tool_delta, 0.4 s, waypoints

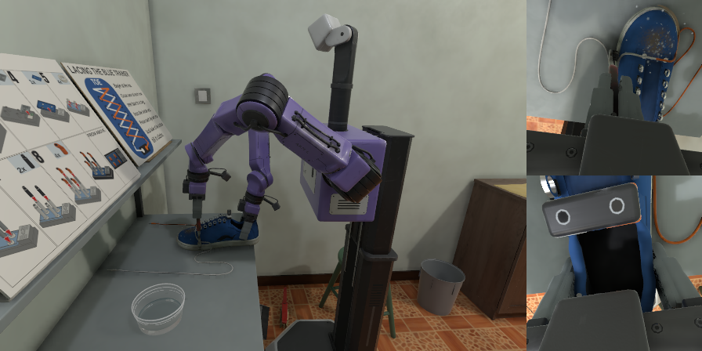R -63 524 928, -28 96 -4, -12 1 99, 73. L -208 410 834, -10 99 7, -15 -9 98, 9. Base. Camera 567, 1 31 95, 100 -2 0

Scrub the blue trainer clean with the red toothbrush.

R499500507500499499490 L496503500499499494491 B500500500
